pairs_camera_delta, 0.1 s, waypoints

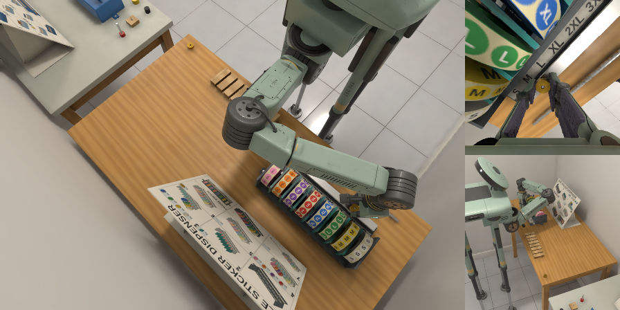R 365 158 840, 4 34 94, 6 -94 34, 23. Base. Camera 904, -3 -34 -94

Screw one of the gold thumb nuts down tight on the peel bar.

position x=-1 y=+0 z=-1 rotation rx=+0.2 ry=-2.2 rz=-5.1 grip=+10 | base forward=+0 left=+0 turn_left=+0.0
